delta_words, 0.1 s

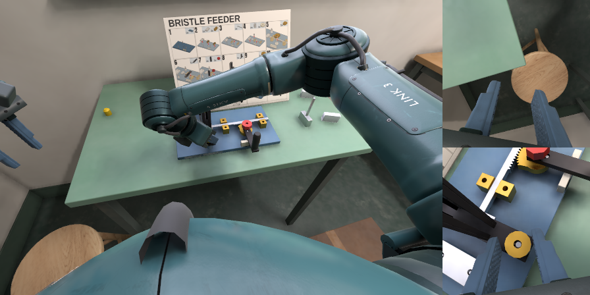R -36 397 376, 38 81 45, 75 1 -66, 35. L -371 279 223, 0 100 0, -32 0 -95, 36. Base. Head -12 50. Camera 1260, 0 77 64, 100 0 0

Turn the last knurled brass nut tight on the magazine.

R right 1 up 1 ccw 20 L right 0 B500500500
